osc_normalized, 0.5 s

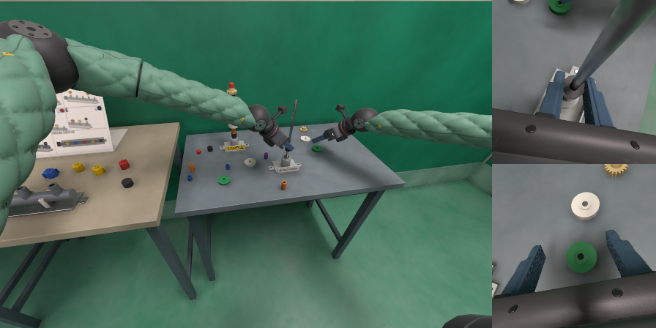R 831 -496 74, 63 33 -71, 46 -89 0, 76. L 737 -300 115, 15 -69 -71, -98 -22 1, 23. Camera 146 -21 546, 76 -13 -64, -18 -98 0

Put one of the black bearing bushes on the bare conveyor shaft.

[0.000, -0.001, 0.000, 0.000, 0.000, 0.000, -0.38, 0.001, 0.000, -0.186, -0.002, -0.008, -0.003, 0.32]
